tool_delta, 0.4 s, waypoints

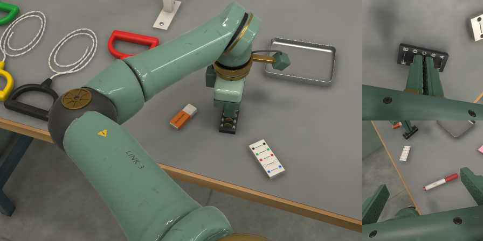R 364 535 382, -59 67 44, 65 8 76, 110. L 52 753 564, 0 100 0, -21 0 -98, 4. Camera 782, -5 81 58, 100 6 0

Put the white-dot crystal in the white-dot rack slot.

R500500500 L499494486500500500503
